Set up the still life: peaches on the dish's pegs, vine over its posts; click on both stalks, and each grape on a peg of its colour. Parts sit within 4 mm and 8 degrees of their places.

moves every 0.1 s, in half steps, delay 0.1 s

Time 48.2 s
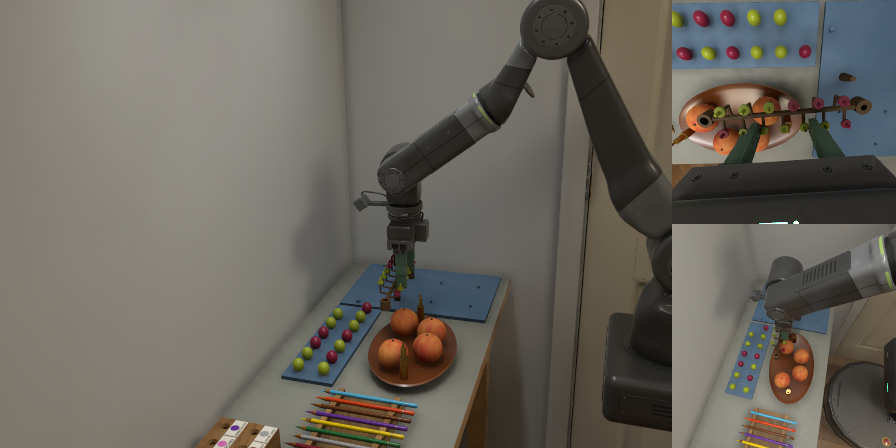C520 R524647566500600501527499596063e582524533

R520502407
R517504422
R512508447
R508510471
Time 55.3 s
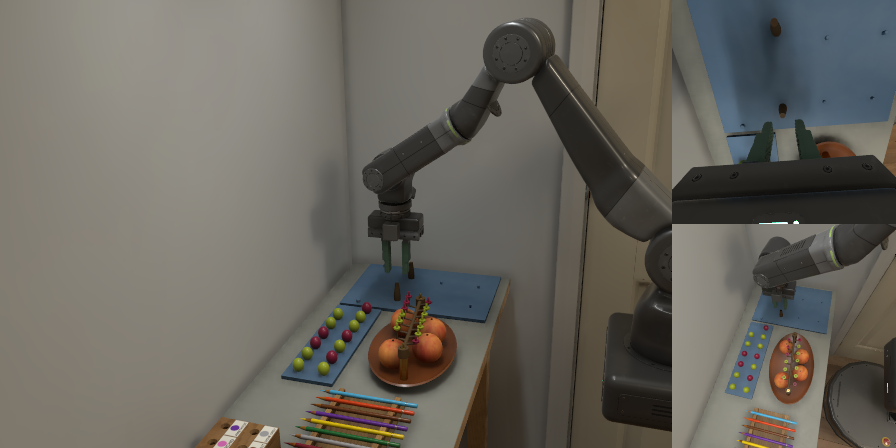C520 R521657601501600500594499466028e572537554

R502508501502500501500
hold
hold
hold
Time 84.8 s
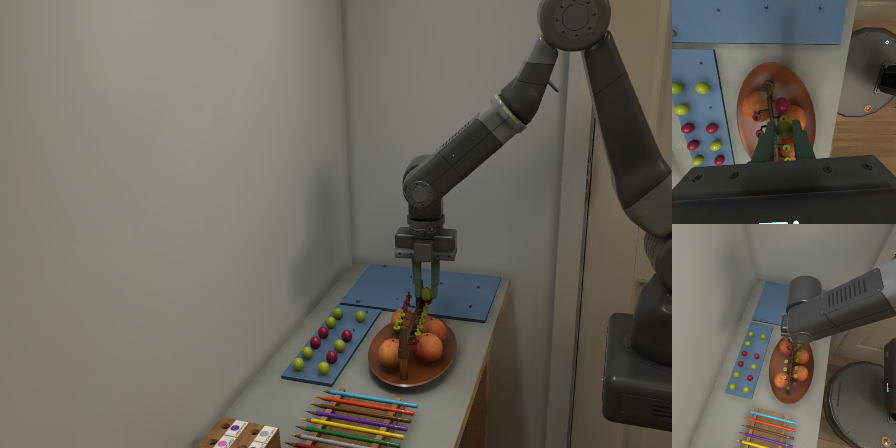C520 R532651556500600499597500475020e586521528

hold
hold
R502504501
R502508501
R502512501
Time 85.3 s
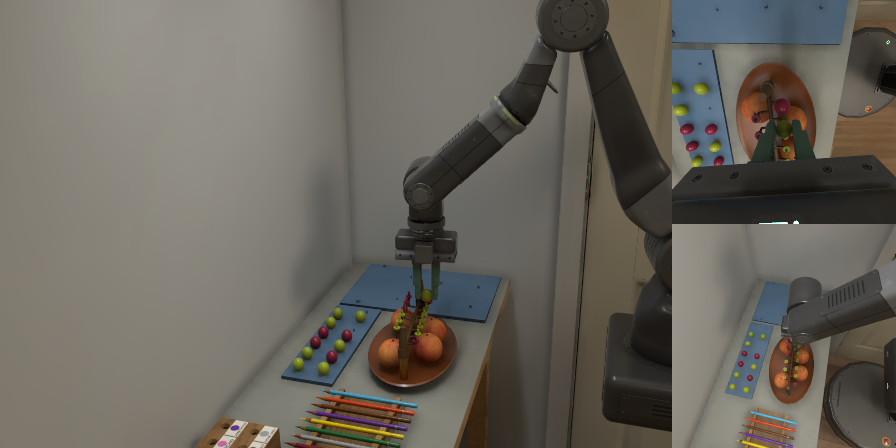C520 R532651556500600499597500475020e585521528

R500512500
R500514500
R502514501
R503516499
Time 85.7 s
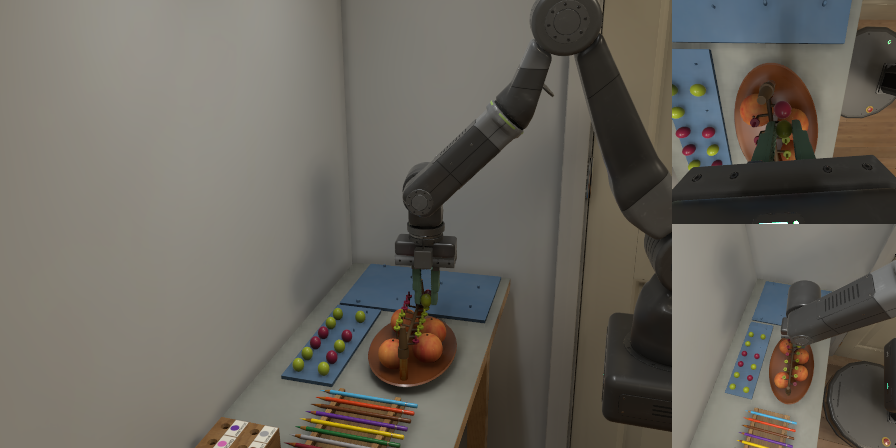C520 R532654556500600499597500475020e583523529

R502522501
R502522501
hold
R499520502
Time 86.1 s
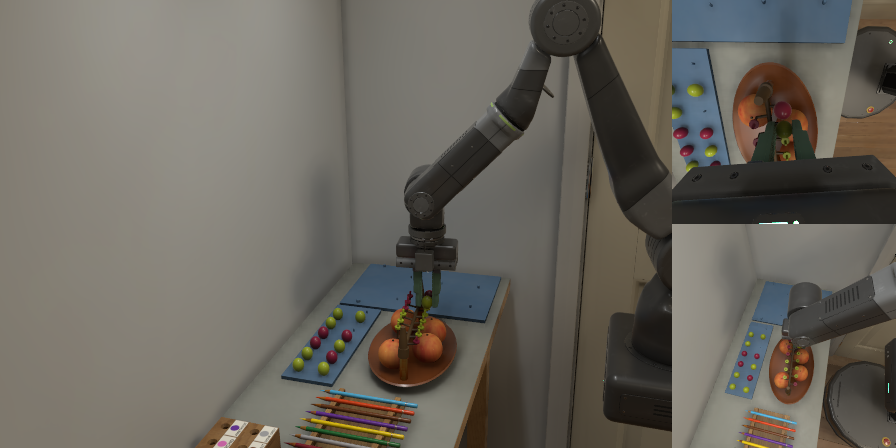C520 R533655556500600499597500475021e582523529

hold
R499518502
R499510502
R499500502500498500510
R499498502502498501507
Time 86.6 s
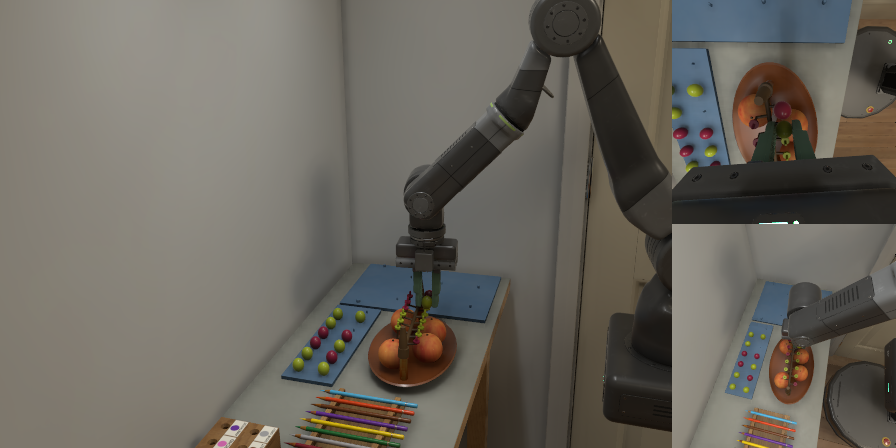C520 R533655556500600499597500475020e582523529

R501498503502500501500
hold
R503496499
R501478498
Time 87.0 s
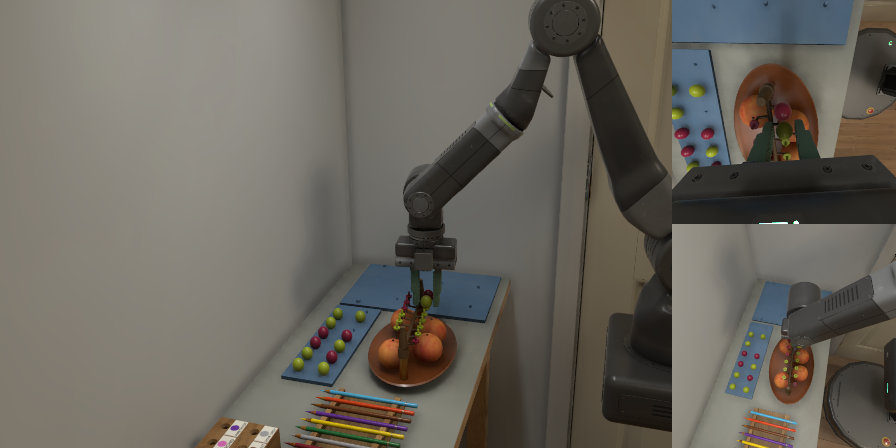C520 R532655556500600500597500475027e582523529

R501456498
R503440499
R500440500
R486454510
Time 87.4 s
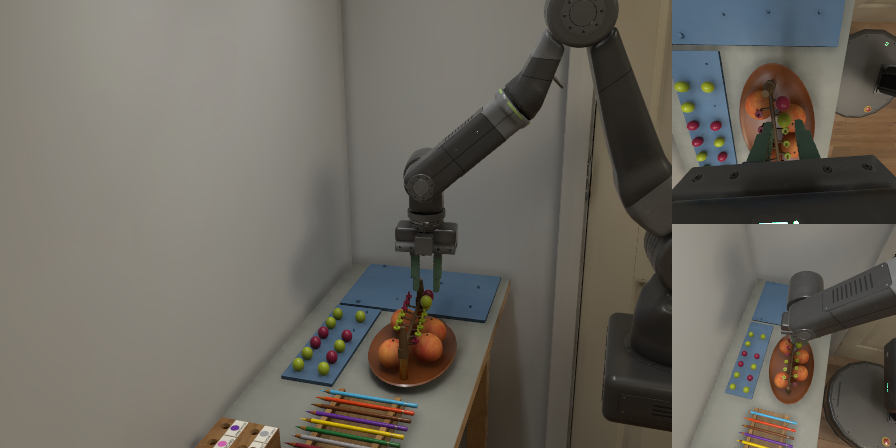C520 R532645556499600500597501475027e588519528

R468474522500502500500
R444488539500504500500
R423496552500506500507
R411506558500508500500
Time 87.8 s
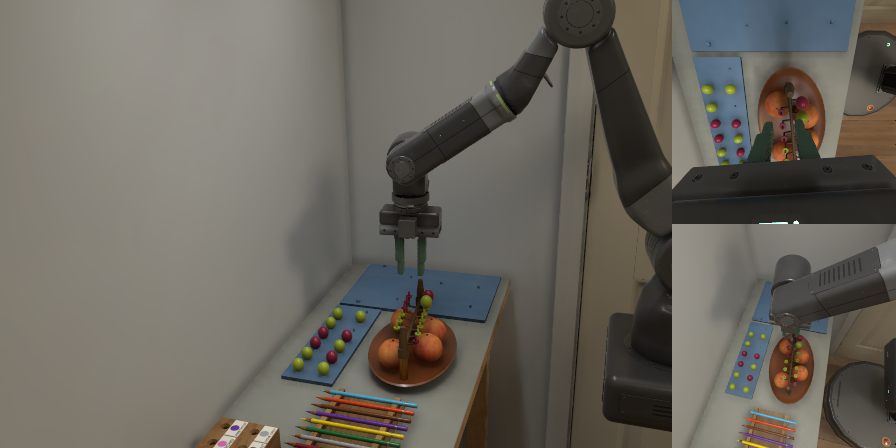C520 R523640562499600500596501473027e588520529

R411516558500508500500
R423538552500508500500
R438560540500506500500
R459582528502506501500
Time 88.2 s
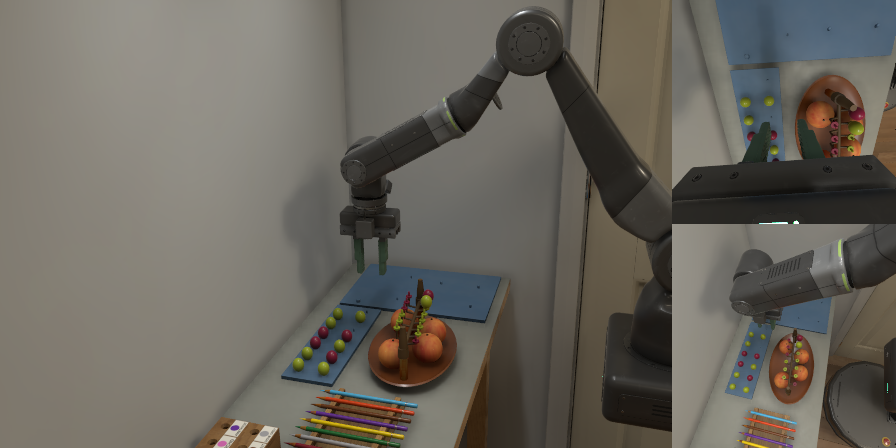C520 R505646574500600499595499468034e572530536

R476590517
R490576508502502501500
R496552502
R500526500
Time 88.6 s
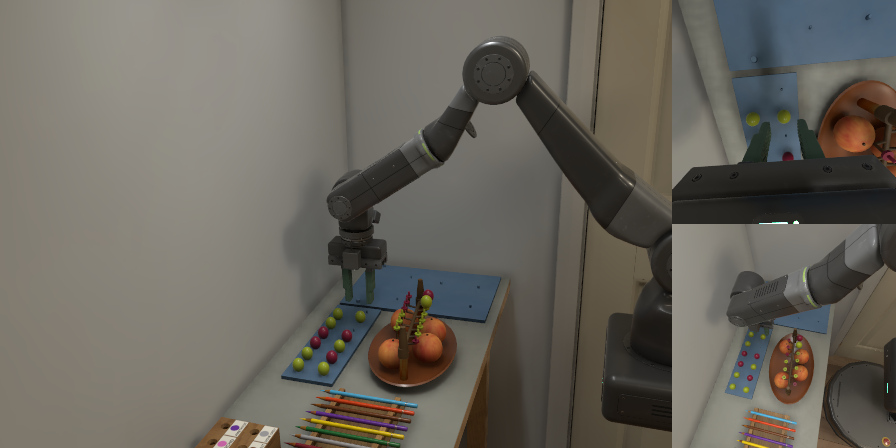C520 R500663577500600500594500466034e561542541

hold
hold
hold
R503514499
R504530498
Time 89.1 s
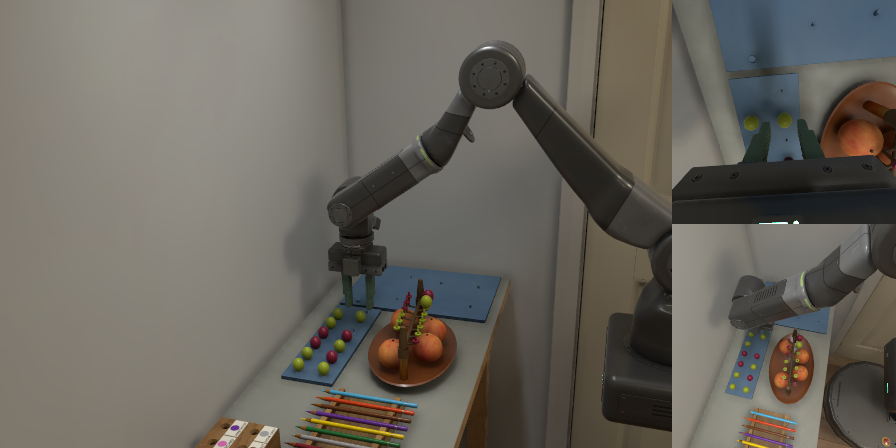C520 R500665577500600500594500466034e559544542

R504534498
R501528498
R501516498499500502500
hold
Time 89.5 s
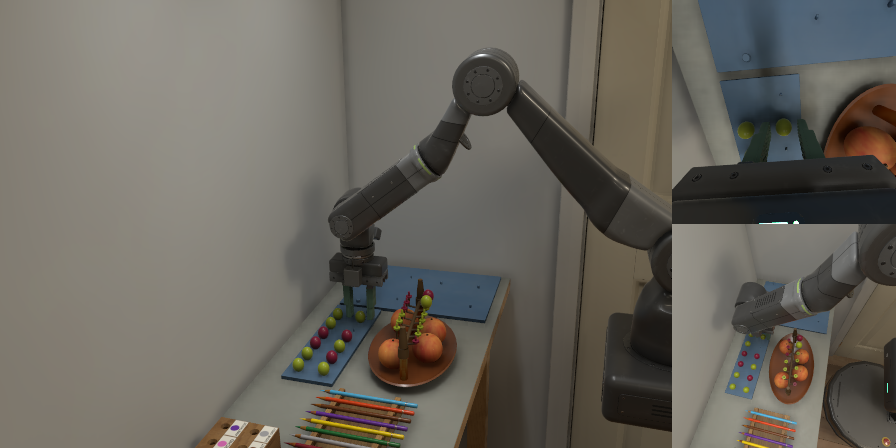C520 R501671577500600500594500466034e556547542

hold
R502498501500500500466
hold
hold
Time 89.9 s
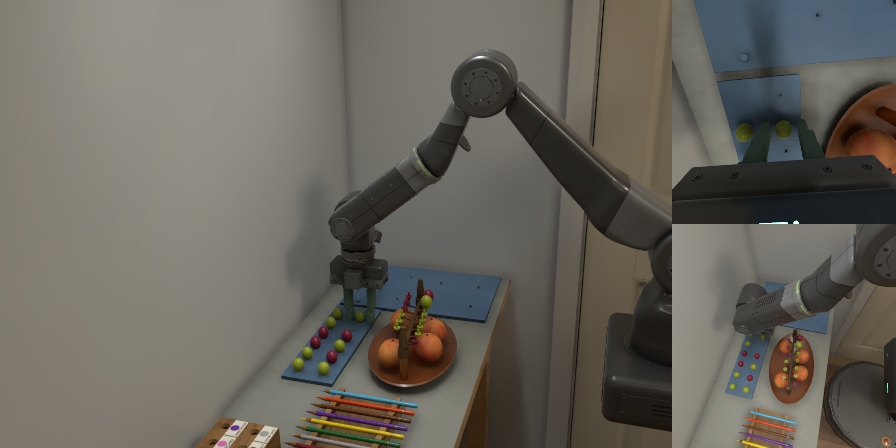C520 R501672577500600500594500466034e556547543

R501498498
hold
hold
R503496499
R503478499
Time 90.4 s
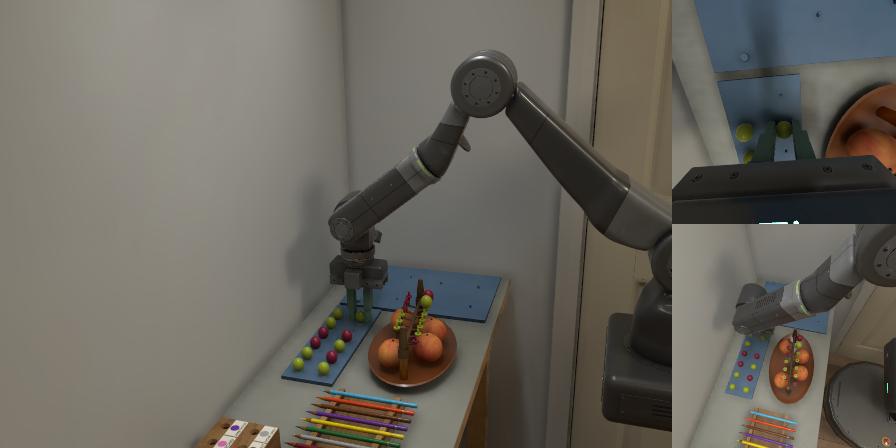C520 R501672577500600500594500466020e556547543

R503456499
R506428495
R512410489500498500500
R525406478500496500500
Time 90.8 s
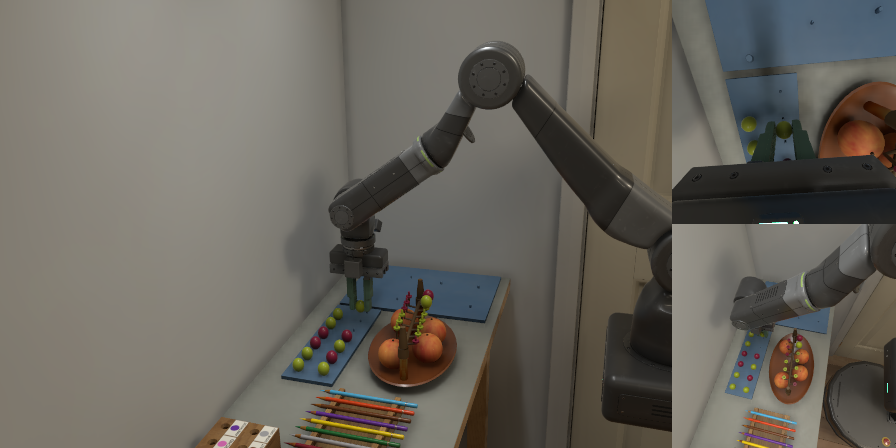C520 R501664577500600500594500466020e560542541

R538414466500494500500
R556434451500494500500
R568454440500494500500
R575476433498494499500
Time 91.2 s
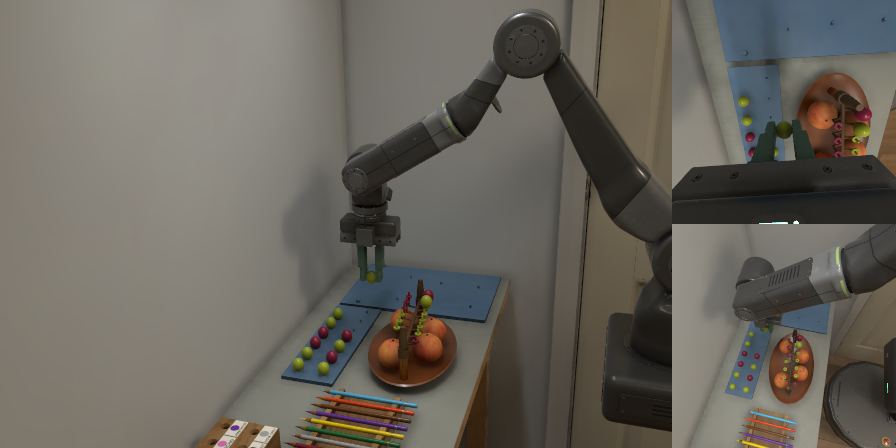C520 R509646570499600500595501469020e573530535

R578492430499494497500
R573502433501494498500
R564506442500496500500
R546514461
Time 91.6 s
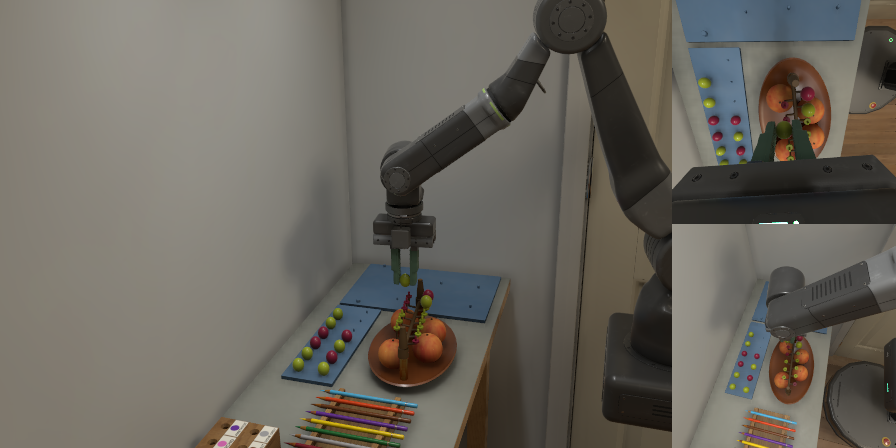C520 R524643555500600501596500473020e585521527

R528522478498498499500
R511530491
R505534496
R503522499
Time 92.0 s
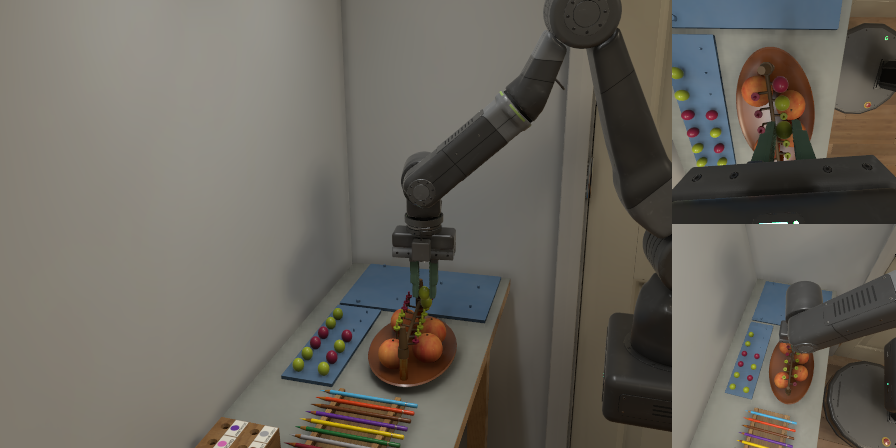C520 R531648550500600500597500475020e587520525

R500506500
hold
hold
R502504501
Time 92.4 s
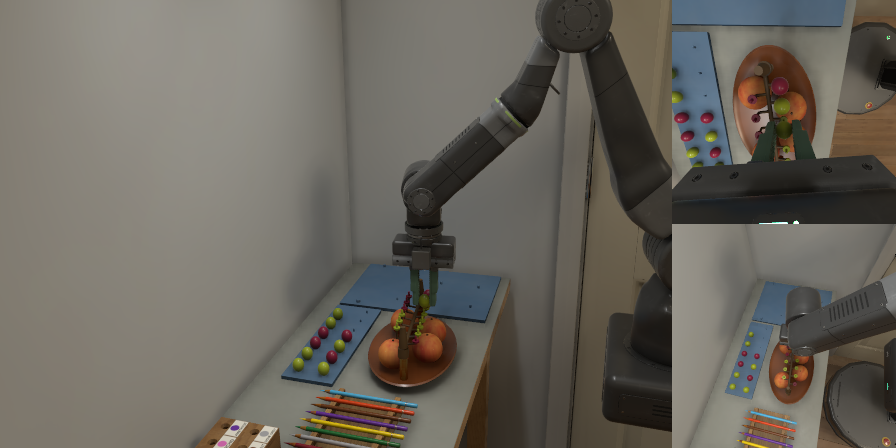C520 R531651549500600500597500475020e585521525

R502508501
R502512501
R500512500
R500514500
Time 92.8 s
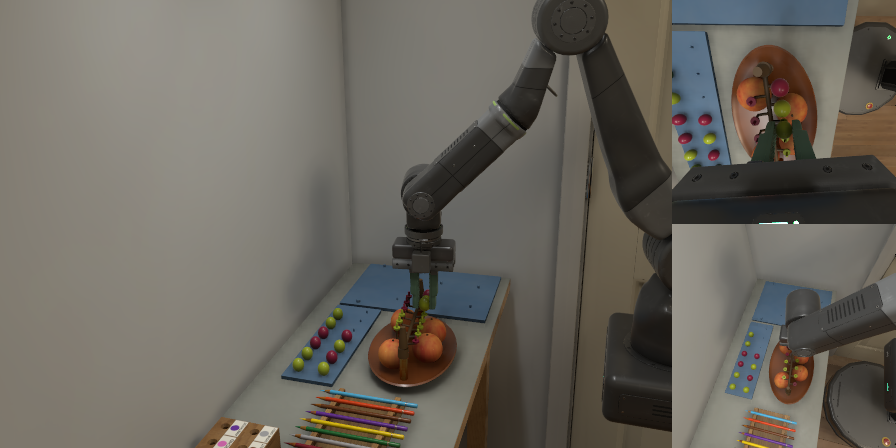C520 R531653550500600500597500475020e583522525

R501514498
R503516499
R502522501
R500520500
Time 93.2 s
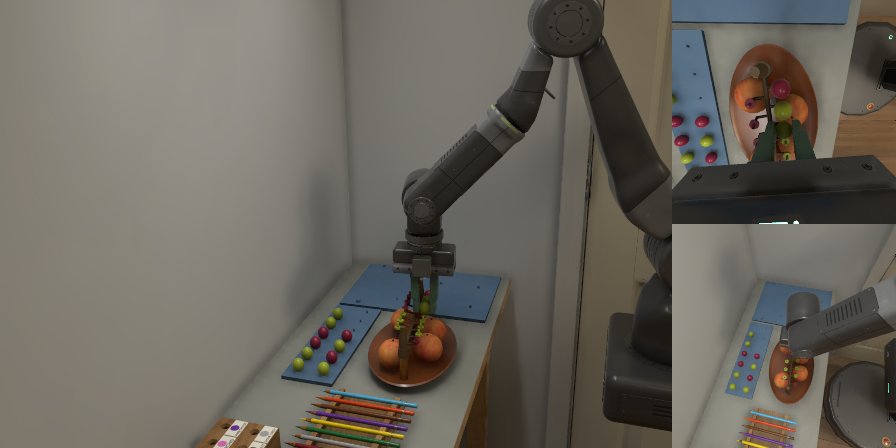C520 R531655550500600500597500475021e582523526

hold
hold
R499510502
R499500502500500500510
R499500502500500500507
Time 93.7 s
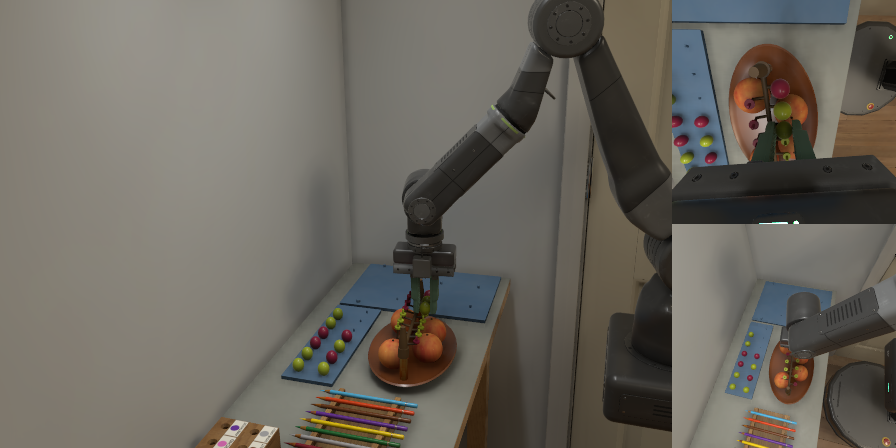C520 R531655550500600500597500475020e582523526

R500500500
hold
R503494499
R503478499
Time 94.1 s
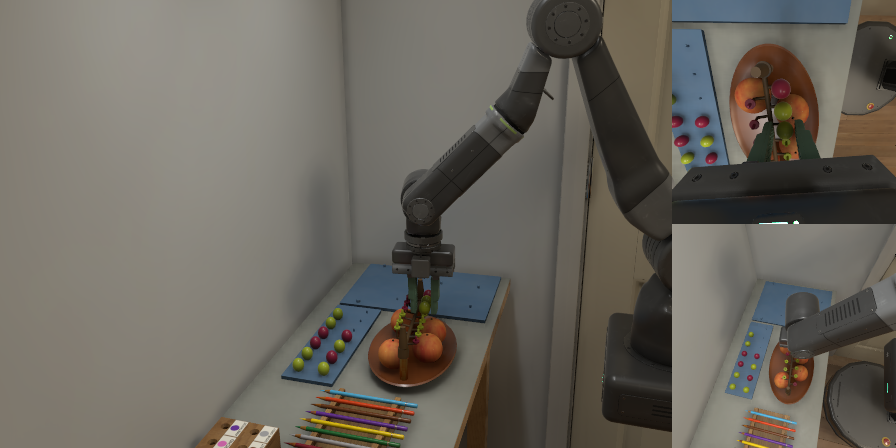C520 R531655550500600500597500475027e582523526

R500458500
R496440499
R487434498500502500500
R468450497
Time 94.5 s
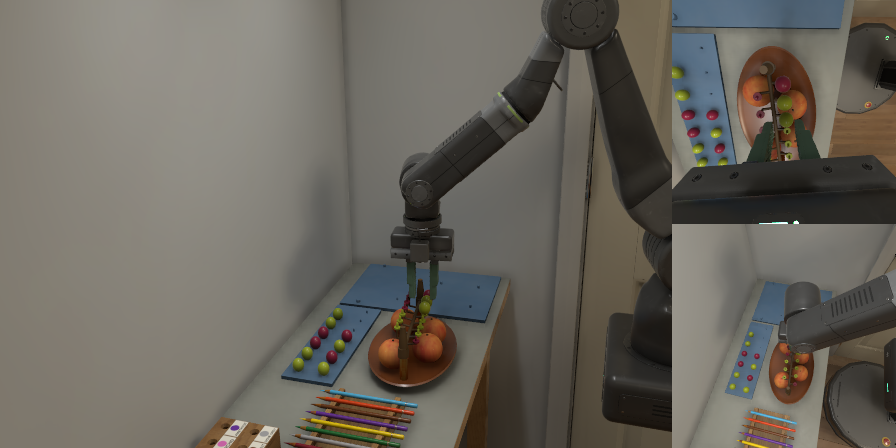C520 R530645550500600500597500475027e587520525

R446472497500504500507
R420490496500506500500
R401498495500506500500
R394508495500506500500
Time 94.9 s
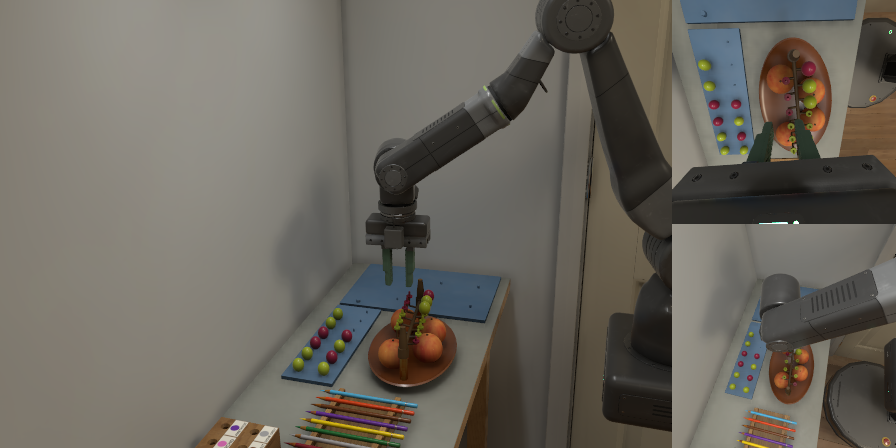C520 R516640549500600500596500471027e585521524

R400520494501506503500
R414542494501506503500
R430562496500506500500
R451580498500504500500
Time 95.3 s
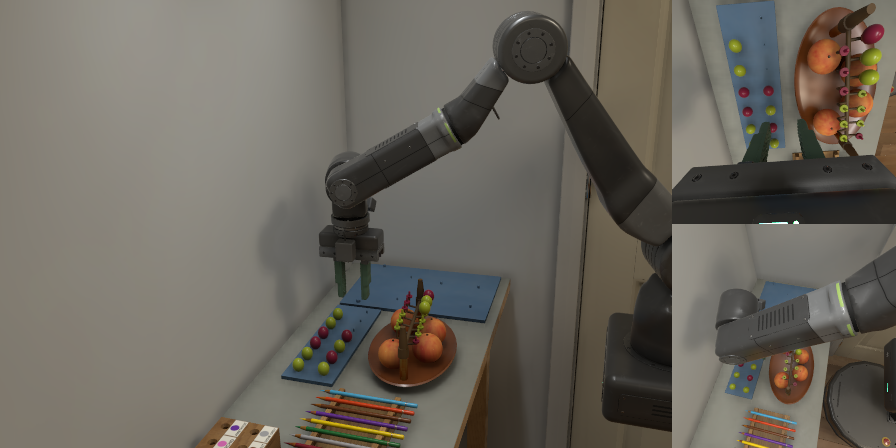C520 R496647548500600500594500467034e569531524

R471586500501504503500
R488572499
R497548501
R500524500
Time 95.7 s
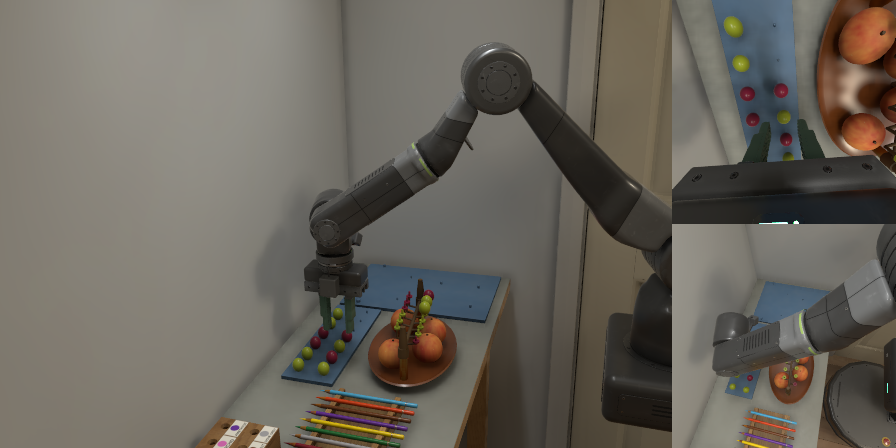C520 R490663547500600500594500465034e557543525

hold
hold
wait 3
R503498502
hold
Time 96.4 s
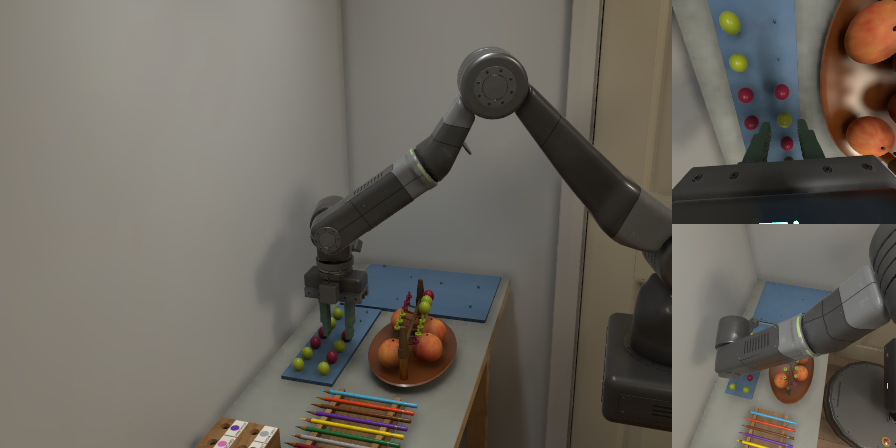C520 R490665547500600500594500465034e555544525

hold
hold
R503514499
R503530499
R503536499
